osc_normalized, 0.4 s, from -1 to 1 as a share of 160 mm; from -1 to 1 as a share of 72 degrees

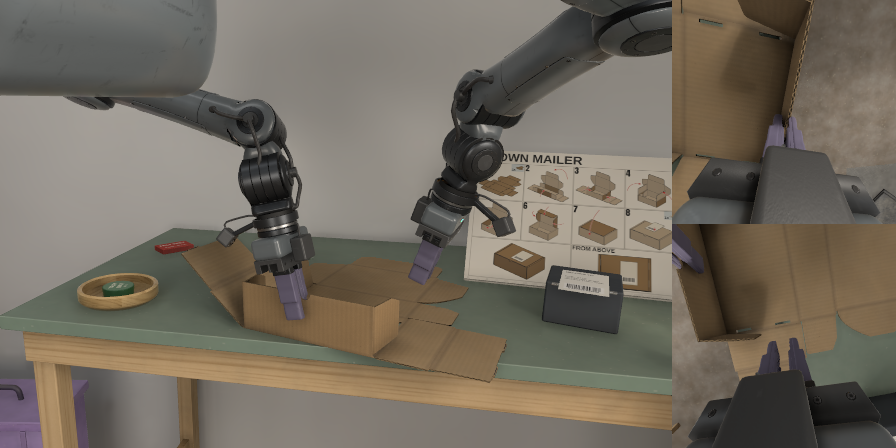R 550 -135 106, 6 34 -94, 99 7 8, 17. L 417 15 53, 3 -25 -97, -100 -8 0, 7. Base. Camera -244 -423 376, 85 48 -23, 49 -87 2

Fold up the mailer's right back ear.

[0.372, -0.345, -0.351, 0.036, -0.034, 0.007, 1.00, -0.057, 0.018, 0.011, -0.007, 0.001, -0.001, 0.99, 0.000, 0.000, 0.000]
